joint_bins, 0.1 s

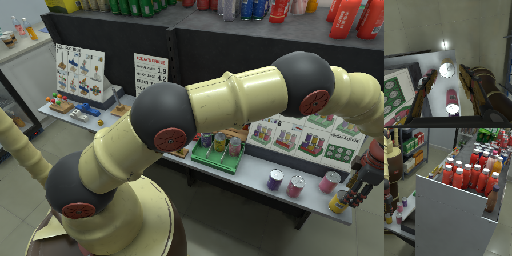R joints 34 55 20 54 0 51 -137, 669 -427 987, 0 -1 -100, -97 -24 0, 64. Torso joints 412. Base. Camera 39 -335 1702, 48 54 -69, 70 -71 -6

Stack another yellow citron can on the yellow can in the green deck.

128 128 128 128 128 127 128 123 128 128 128 128
